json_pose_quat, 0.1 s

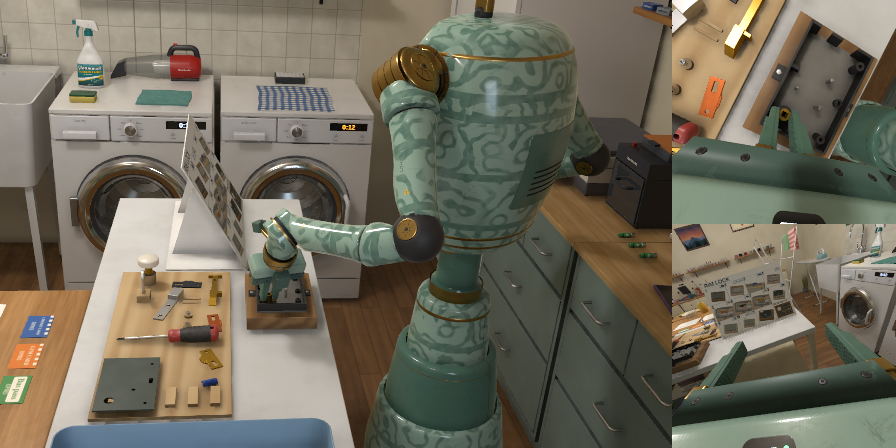R 332 -237 196, 80 58 -14, 58 -81 -1, 110. L 220 399 67, 38 -19 -91, -44 -90 0, 15. Base. Camera -822 1443 910, 58 -70 -41, -75 -66 6
{"right": {"position": [0.332, -0.237, 0.196], "rotation": [0.204, -0.721, -0.227, -0.622], "gripper": 0.110}, "left": {"position": [0.220, 0.399, 0.067], "rotation": [0.050, 0.951, -0.221, 0.212], "gripper": 0.015}, "base": [0.000, 0.000, 0.000]}

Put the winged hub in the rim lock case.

{"left": {"position": [0.218, 0.398, 0.066], "rotation": [0.048, 0.951, -0.220, 0.211], "gripper": 0.009}}
